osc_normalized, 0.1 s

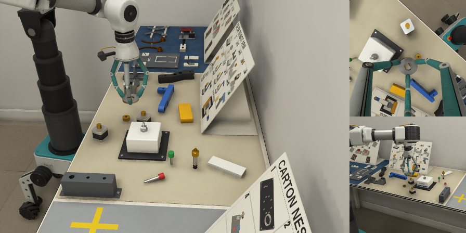R 483 -294 120, 0 1 -100, -26 96 1, 47, tips 0 -30 198, 27 15 198, -25 15 198. Base. Camera 848 -1228 686, -19 82 -55, 98 21 -1

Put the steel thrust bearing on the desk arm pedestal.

[0.083, -0.108, -0.010, 0.002, -0.003, -0.108, 0.63, 0.000, 0.000, 0.000, 0.000, 0.000, 0.000, 0.000, 0.000, 0.000, 0.000, 0.000, 0.000]
